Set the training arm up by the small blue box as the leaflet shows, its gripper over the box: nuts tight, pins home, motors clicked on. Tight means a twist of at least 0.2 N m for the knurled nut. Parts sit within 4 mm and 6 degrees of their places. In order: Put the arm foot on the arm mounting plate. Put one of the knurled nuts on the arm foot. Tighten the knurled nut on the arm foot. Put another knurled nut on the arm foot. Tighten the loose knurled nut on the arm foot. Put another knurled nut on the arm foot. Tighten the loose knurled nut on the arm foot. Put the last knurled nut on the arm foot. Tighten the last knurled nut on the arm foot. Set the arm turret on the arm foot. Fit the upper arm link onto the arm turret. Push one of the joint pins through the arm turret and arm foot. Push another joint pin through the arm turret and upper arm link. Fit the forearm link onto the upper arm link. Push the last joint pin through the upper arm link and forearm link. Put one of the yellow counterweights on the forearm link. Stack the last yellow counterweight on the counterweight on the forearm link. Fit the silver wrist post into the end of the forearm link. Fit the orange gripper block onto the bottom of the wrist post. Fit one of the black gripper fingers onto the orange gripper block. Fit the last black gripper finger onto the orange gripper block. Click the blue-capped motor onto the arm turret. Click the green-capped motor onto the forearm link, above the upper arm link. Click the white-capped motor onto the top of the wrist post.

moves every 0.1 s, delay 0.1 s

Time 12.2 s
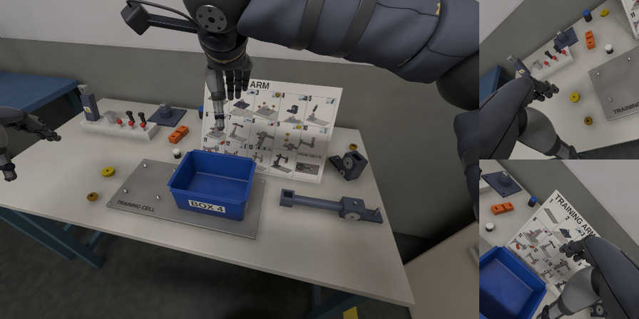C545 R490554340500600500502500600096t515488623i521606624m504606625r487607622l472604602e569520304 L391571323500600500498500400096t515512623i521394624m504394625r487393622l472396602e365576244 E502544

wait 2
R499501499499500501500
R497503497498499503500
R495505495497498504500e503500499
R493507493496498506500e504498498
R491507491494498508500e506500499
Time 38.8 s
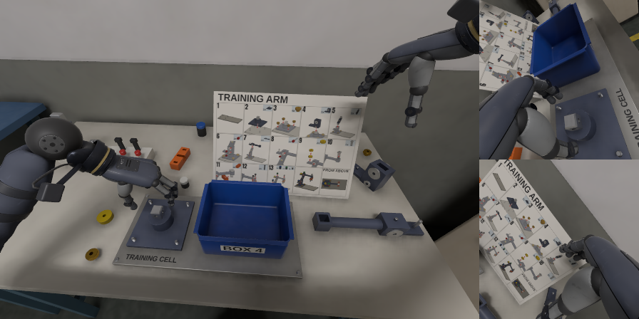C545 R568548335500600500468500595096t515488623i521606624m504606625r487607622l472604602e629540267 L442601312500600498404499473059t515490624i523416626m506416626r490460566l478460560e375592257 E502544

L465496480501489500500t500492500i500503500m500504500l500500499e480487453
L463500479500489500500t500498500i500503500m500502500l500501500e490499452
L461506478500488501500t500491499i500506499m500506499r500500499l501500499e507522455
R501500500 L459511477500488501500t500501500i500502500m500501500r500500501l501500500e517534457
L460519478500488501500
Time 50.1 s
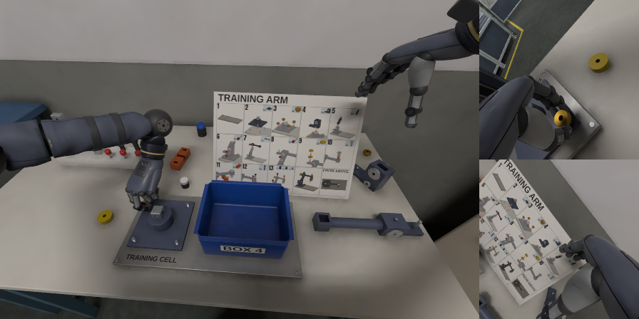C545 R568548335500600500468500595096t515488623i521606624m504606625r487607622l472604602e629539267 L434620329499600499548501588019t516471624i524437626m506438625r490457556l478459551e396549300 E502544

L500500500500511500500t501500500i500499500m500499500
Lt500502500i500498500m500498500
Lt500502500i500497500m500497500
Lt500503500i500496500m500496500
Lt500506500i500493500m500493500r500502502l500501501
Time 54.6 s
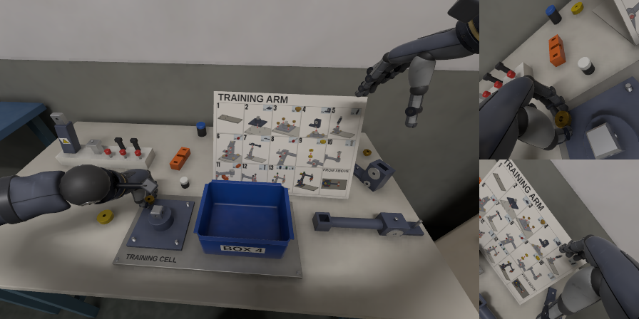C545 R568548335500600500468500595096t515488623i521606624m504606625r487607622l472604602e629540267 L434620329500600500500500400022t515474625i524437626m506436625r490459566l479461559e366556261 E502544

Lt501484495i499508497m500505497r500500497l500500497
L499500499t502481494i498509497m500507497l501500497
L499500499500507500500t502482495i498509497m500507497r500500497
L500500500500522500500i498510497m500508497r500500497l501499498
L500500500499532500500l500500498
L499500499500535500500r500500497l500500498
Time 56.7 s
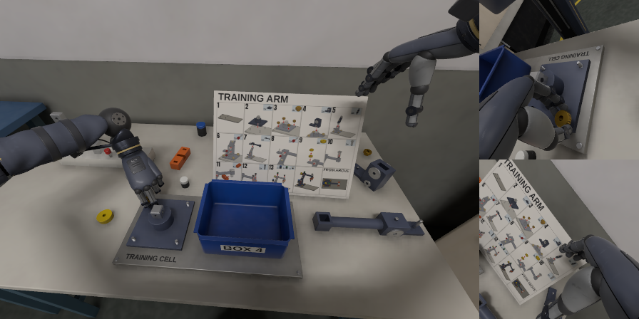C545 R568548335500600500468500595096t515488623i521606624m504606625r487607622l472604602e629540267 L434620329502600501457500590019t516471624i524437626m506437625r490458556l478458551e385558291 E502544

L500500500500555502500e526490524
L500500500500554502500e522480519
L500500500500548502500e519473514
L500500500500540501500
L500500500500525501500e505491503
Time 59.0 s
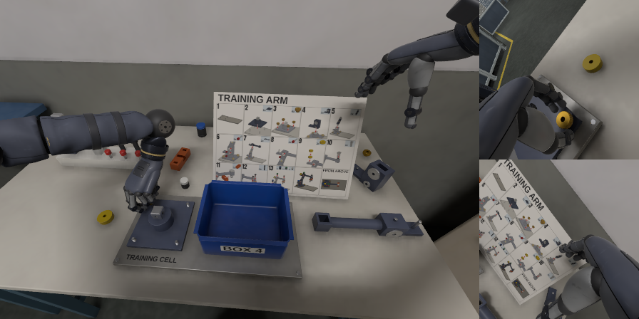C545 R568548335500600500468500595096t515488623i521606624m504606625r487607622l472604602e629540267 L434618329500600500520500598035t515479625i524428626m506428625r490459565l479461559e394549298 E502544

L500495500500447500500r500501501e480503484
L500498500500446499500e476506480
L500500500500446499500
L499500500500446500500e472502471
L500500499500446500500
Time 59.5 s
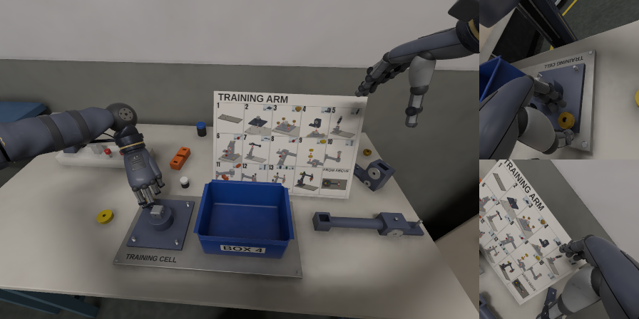C545 R568548335500600500468500595096t515488623i521606624m504606625r487607622l472604602e629540267 L434618329499600499434500575035t515479625i524429626m506428625r490460566l479461559e381551286 E502544

L500500499501446500500
L500502499501447499500e472499457
L500504500501447499500
L500505500500450499500
L500505499500454500500
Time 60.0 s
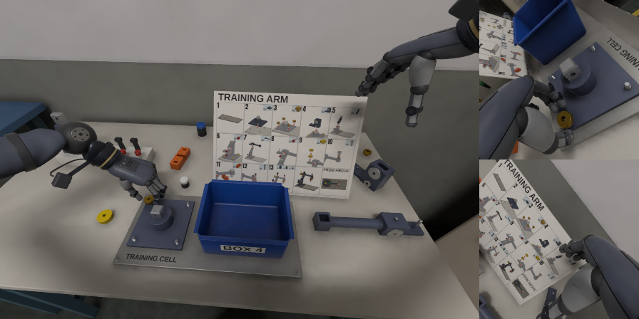C545 R568548335500600500468500595096t515488623i521606624m504606625r487607622l472604602e629540267 L434619329500600499401500485035t515479625i524429626m506428625r490460566l479461559e368551265 E502544

L500505499501458500500
L501502499501463500500
L501500499501466500500
L501500500501467500500
L501500499500467500500
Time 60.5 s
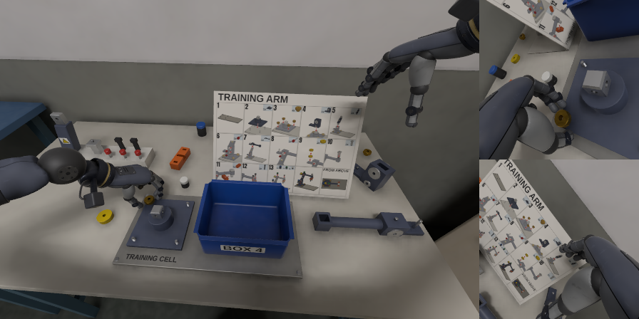C545 R568548335500600500468500595096t515488623i521606624m504606625r487607622l472604602e629540267 L434620329500600500434500425035t515479625i524429626m506428625r490460566l479461559e364552255 E502544

Re500499500 L500500499500466500500e500508500
Re500499500 L500500500500465500500e501512505
L500500501500464500500
L500499501501466500500t500496500i500505500m500503500
L500499501501478500500t500494500i500507500m500505500
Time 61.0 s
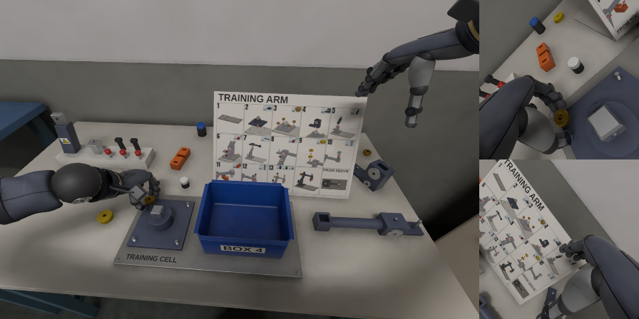C545 R568548335500600500468500595096t515488623i521606624m504606625r487607622l472604602e629540267 L434621329500600500493500400034t515478625i524429626m506429625r490460566l479461559e366556259 E502544

R500500500 Li500507500m500505500
Lt500495500i500507500m500505500
L500500500t500495500i500507500m500505500
Lt499500500i499502499m500505500
Lt500498500i499504499m500501500
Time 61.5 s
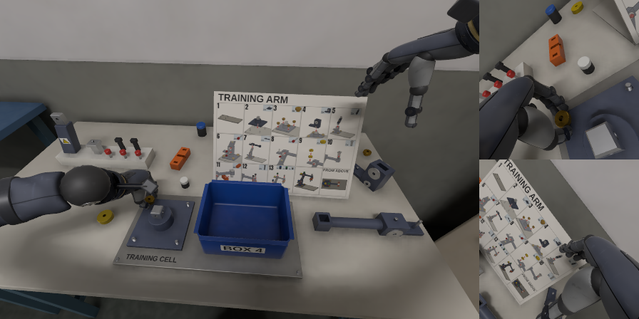C545 R568548335500600500468500595096t515488623i521606624m504606625r487607622l472604602e629540267 L434620329500600500500500400022t515473625i525437627m506436626r490460566l479461559e366557261 E502544

Lt500492498i499507498m500502499r500500499
Lt501485495i499510497m500505497r500500497l500500498
Lt502481494i498511496m500508496l501500497
L500500500500501500500r500500497
L500500500500513500500i498511497r500500497l501499497
L500500499500527500500
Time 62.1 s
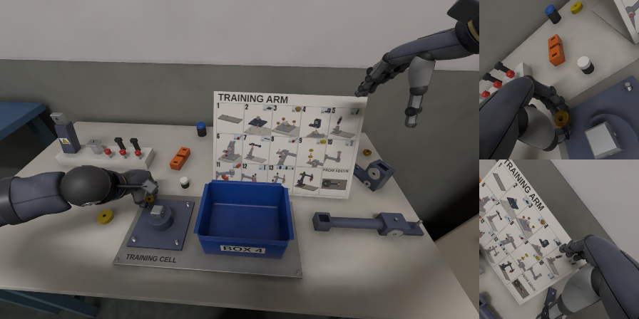C545 R568548335500600500468500595096t515488623i521606624m504606625r487607622l472604602e629540267 L434621329500600500497500400019t515471624i524438626m506437625r490460562l479461556e366556259 E502544

L500500499500534500500t501485496i498509497m500505498r500500497l500500498
L500500499500535500500t501484496i498511497m500506498r500500497l500500498
L500500499500535500500t501483495l500500498
L500500500500535500500m499507497r500499497l500499498
L500500500500535499500t502483495i497511496
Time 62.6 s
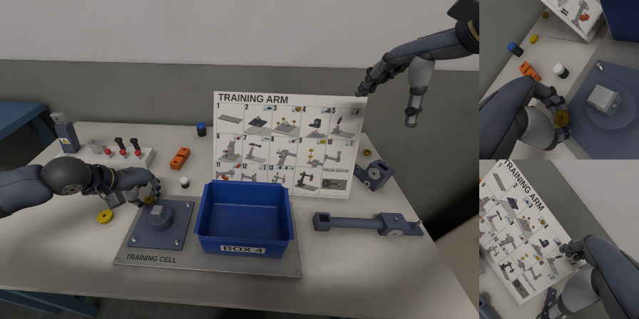C545 R568548335500600500468500595096t515488623i521606624m504606625r487607622l472604602e629540267 L434621329499600500438499421019t515471624i525438626m506436625r490460558l479460553e364555255 E502544

L499500500500535499500
L499500500500537500500m500507498r500499499l500499499
L500500500500541500500
L500500500500544500500
L500500500500549500500i498512496r499498499
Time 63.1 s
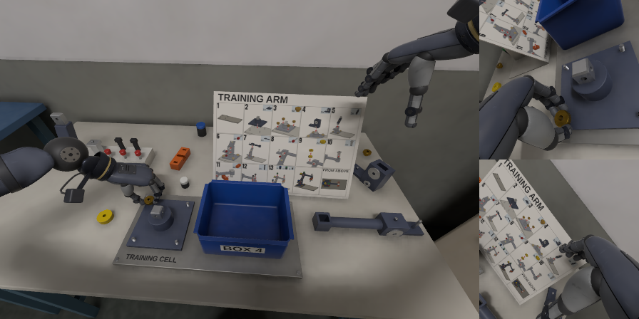C545 R568548335500600500468500595096t515488623i521606624m504606625r487607622l472604602e629540267 L434621329500600500402500481019t516471624i524437626m506437625r490458556l478459551e368557265 E502544

L500500500500553500500
L500500500500554500500
L500500499500554500500
L501500500500555501500e531497540
L501500500500555501500
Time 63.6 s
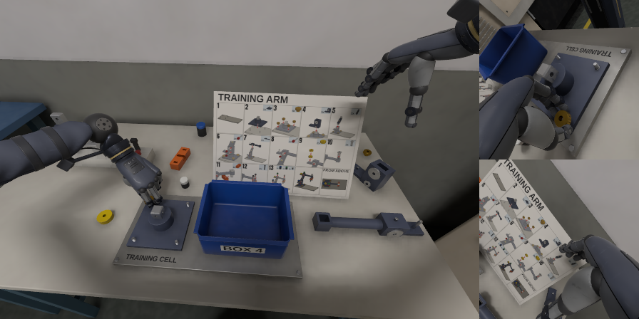C545 R568548335500600500468500595096t515488623i521606624m504606625r487607622l472604602e629540267 L434621329501600500438501579019t516471624i524438626m506437625r490457556l478459551e381559286 E502544

L500500500500554501500t499483495e529495530
L500500500501554501500
Re500500500 L501500500501554501500e522486520
Re500500500 L501500500501552501500e520476517
L501500500501545501500e515474511
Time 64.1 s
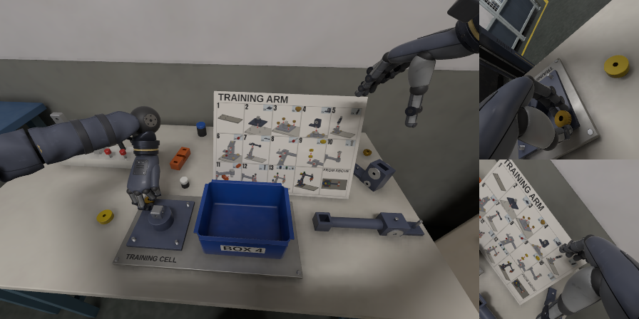C545 R568548335500600500468500595096t515488623i521606624m504606625r487607622l472604602e629540267 L434621329501600500534500594019t516471624i524437626m506437625r490457556l478459551e394553298 E502544

R501500499 L500500500500534501500
L500500500500519501500
hold
hold
Lt499485495i498510497m500505497
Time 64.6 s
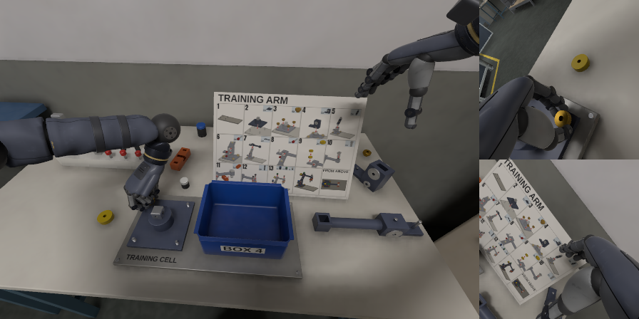C545 R568549335500600500468500595096t515488623i521606624m504606625r487607622l472604602e629540267 L434621329500600499562501579019t516471624i524438626m506437625r490457556l478459551e396550300 E502544

Lt499493498i499505499m500502499
Lt500501500i500499500m500499500
R500500500 Lt500502500i500498500m500499500
L500500499t500503500i500497500m500497500
Lt500504500i500497500m500496500
Lt500506500i500492499m500493500r500501502l500501502
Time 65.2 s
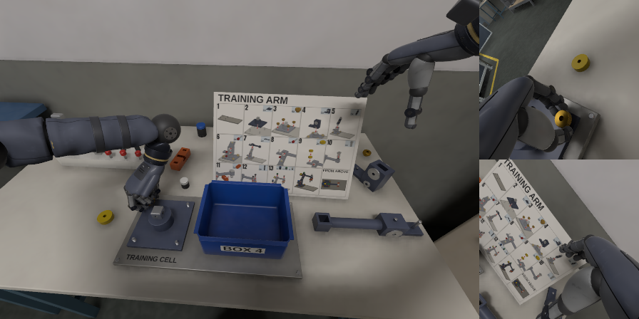C545 R568549335500600500468500595096t515488623i521606624m504606625r487607622l472604602e629540267 L434621329500600499562500579026t516475624i524434626m506434625r490457556l478459551e396550300 E502544

Lt500504500i500494499r500502506l501503503
Lr500501504l501502505
Lt499500500m501499500r500503504
L500500500500499500500r500502504
L500498500500489500500l500500502
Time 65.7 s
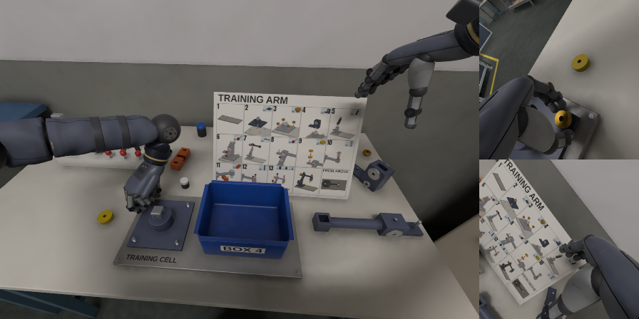C545 R568549335500600500468500595096t515488623i521606624m504606625r487607622l472604602e629540267 L434621329500600499559501580035t515478624i524428625m506428625r490461563l479461556e396550300 E502544

L500495500500475500500e495499496
L499494500500462500500r500500502l500500502e493500495
L499494501500452500500e486501489
R499499500 L500495500500447500500r500499501l501500502e481502485
L500498500500446500500r500499501e477504481
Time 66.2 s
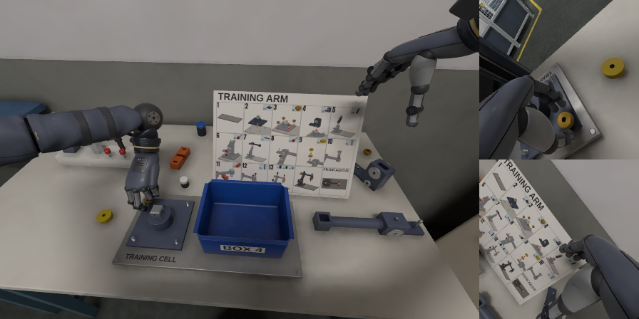C545 R568548335500600500468500595096t515488623i521606624m504606625r487607622l472604602e629540267 L434618329499600499491500600035t515478624i524428625m507428625r490460565l478461559e390550295 E502544

L500500500500447499500
L500500500501447499500
L500500500501446500500e470502465
L500500499500446500500
L500501499500446499500
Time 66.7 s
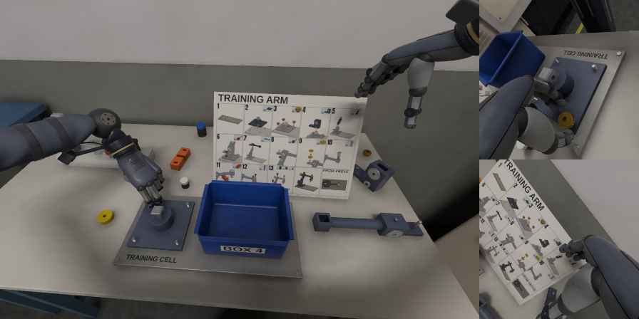C545 R568549335500600500468500595096t515488623i521606624m504606625r487607622l472604602e629540267 L434618329499600499411500545035t515478624i524428625m507428625r490460566l479461560e375552278 E502544

L499504499501446500500e476500457
L499506500501450500500e480498461
L500505500501454500500e485498466
R501500500 L501504499501458500500
L501502499501463500500
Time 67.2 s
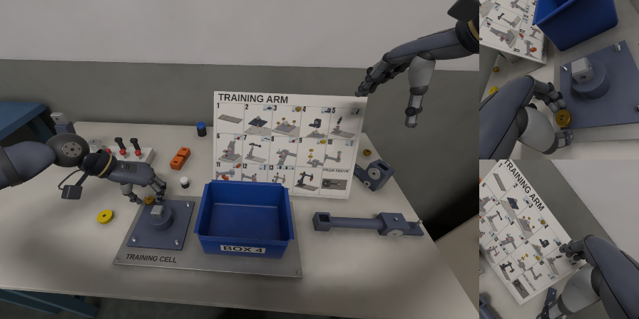C545 R568548335500600500468500595096t515488623i521606624m504606625r487607622l472604602e629540267 L434621329499600499414499450035t515478624i524428625m507428625r490460566l479461560e366551260 E502544

L501501499501466500500
L501500499501467500500
L501500499500466499500
Re500500500 L500500500500465500500e500507499
L500500501500465500500
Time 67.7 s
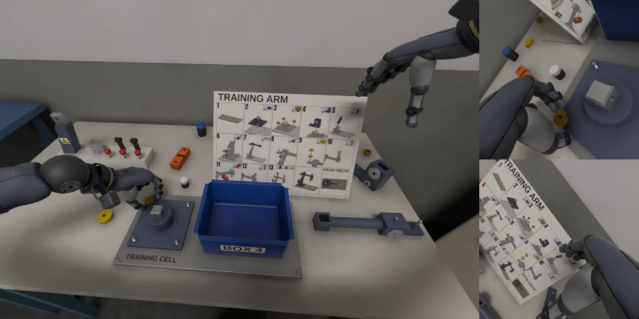C545 R568548335500600500468500595096t515488623i521606624m504606625r487607622l472604602e629540267 L434621329500600499455499411035t515478624i524428625m507428625r490460566l479461560e364553255 E502544

R499500501e500499500 L500500501500465500500e504509512
L500499501501466500500t500497500i500502500m500502500
R500500500 L500499500501477500500t500495500i500504500m500504500
L500499501500490500500t500495500i500504500m500504500
Lt500495500i500504500m500504500
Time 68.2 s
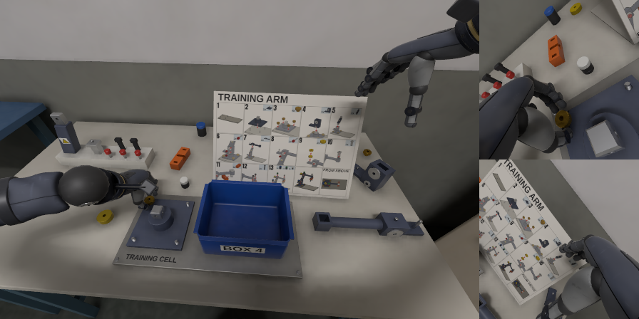C545 R568548335500600500468500595096t515488623i521606624m504606625r487607622l472604602e629540267 L434620329501600500501500400027t515474624i524432625m507432625r490460566l479461560e366556261 E502544

L500501500t500496500i500504500m500504500
Lt500501500i500504500m500504500
Li500504500m500504500
Li500505500m500499500
Lt501494499i499501500m500501500
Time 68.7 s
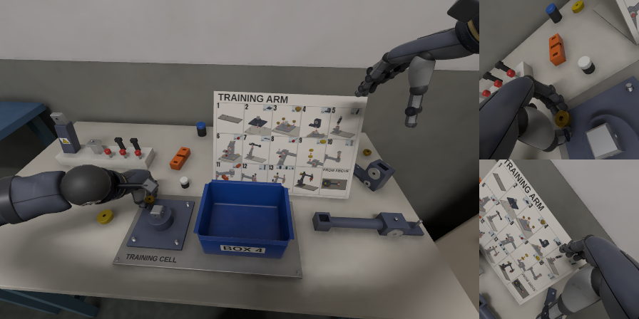C545 R568548335500600500468500595096t515488623i521606624m504606625r487607622l472604602e629540267 L434621329500600500501500400024t515475625i524437626m507435625r490460566l479461560e366556261 E502544

Lt501487497i499504498m499504498r500500497l500500498
L500500499500502500500t501485497i499505498m499506498
L500500499500512500500t501488497r500500497l501500497
L500500500500526500500r500500497l501499497
L500500500500533500500r500500497
L500500500500535500500t500488497i498507498m500506498r500500497l500500498
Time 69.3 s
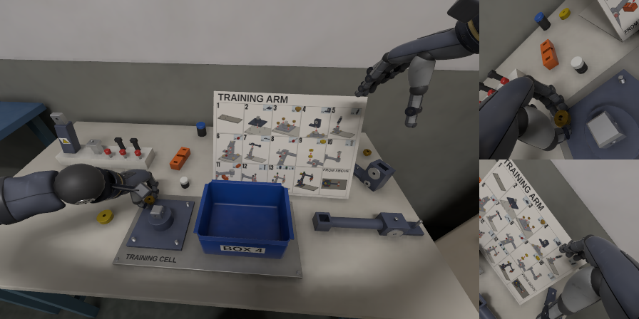C545 R568548335500600500468500595096t515488623i521606624m504606625r487607622l472604602e629540267 L434621329500600499475499403020t516471624i524436625m506436625r490460562l479460556e365556256 E502544

R501500500 L500500500500535500500t500486496i498508498m500507497r500500497l500500498
L500500500500535500500t500485495m500508497l500500498
L500500500500535500500r500499497l500499498
L500500500501535499500l500499498
L500500500500537499500
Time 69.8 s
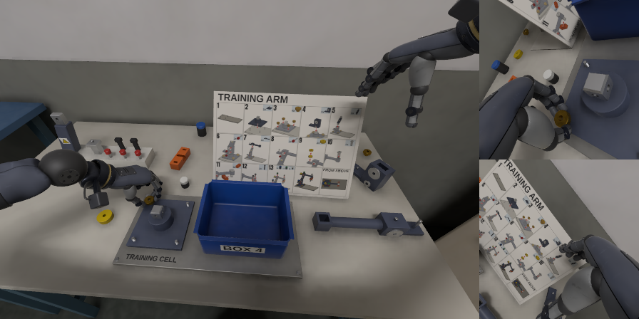C545 R568548335500600500468500595096t515488623i521606624m504606625r487607622l472604602e629540267 L434621329499600499421499439019t516471624i523437625m505437625r490460558l478460553e365555257 E502544

R499500500 L500500500500541500500
R500500500 L500500500500544500500t499485496r500499499l500499499
R500500500 L500500500500548500500
L500500500500553500500
L500500500500555500500r499498499e525502542
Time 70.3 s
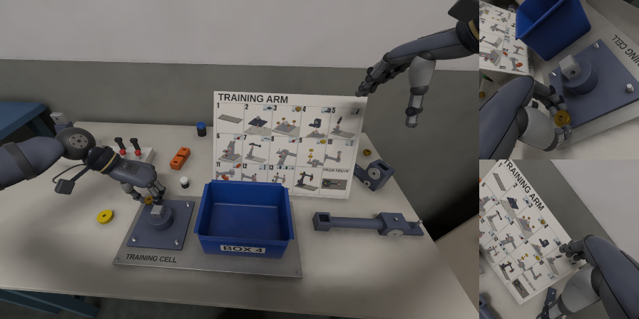C545 R568548335500600500468500595096t515488623i521606624m504606625r487607622l472604602e629540267 L434621329500600500401500516019t516471624i523436625m505437625r490458556l478458551e372558273 E502544

L500500500500555500500
L501500500500554501500e530497539
L501500500500554501500t498485495
L501500500500555501500e529494530
L501500500500555501500
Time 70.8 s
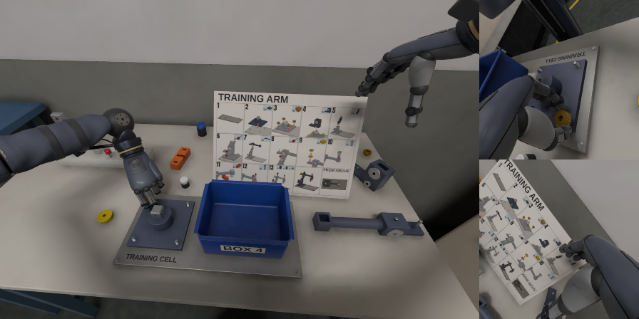C545 R568548335500600500468500595096t515488623i521606624m504606625r487607622l472604602e629540267 L434621329502600500462500593019t516471624i523437625m505437625r490457556l478458551e387557292 E502544

L501500500500555502500e523491520
L501500499501553502500e521482517
L501500499501546501500e515480511
L500500500500536501500t497485496e511479507
L500499500500520501500
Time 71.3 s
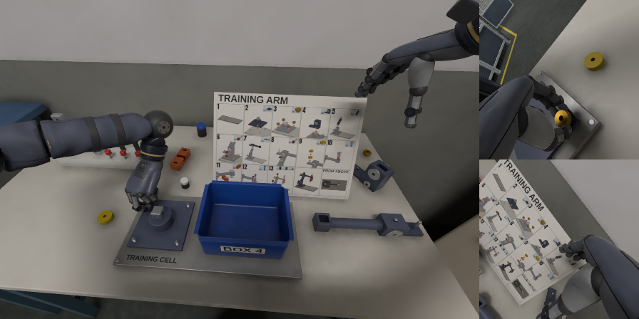C545 R568549335500600500468500595096t515488623i521606624m504606625r487607622l472604602e629540267 L434621329501600500552500585019t515471624i524436625m505437625r490457556l478458551e396549300 E502544

L500500499500507501500
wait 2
Lt498489497i499505498m500505498
Lt499497499i500502499m500501499
Lt500501500i500499500m500499500
Lt500502500i500498500m500498500
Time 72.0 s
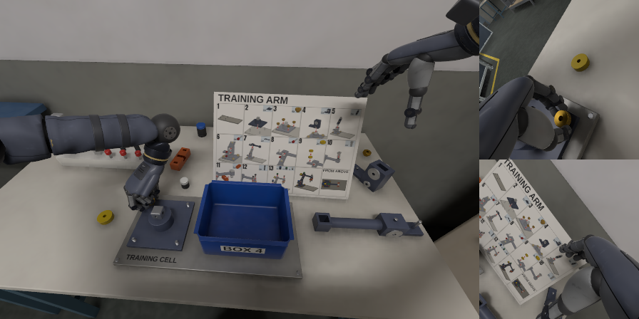C545 R568549335500600500468500595096t515488623i521606624m504606625r487607622l472604602e629540267 L434621329501600499561500579022t515473624i524436625m505436625r490457556l478458551e396548300 E502544

Lt500503500i500496500m500497500
Lt500504500i500495500m500495500
Lt500505500i500494500m500494500r500501502l500500503
Lr500502506l501502505
Lt500502500m501497500r500502504l500501503
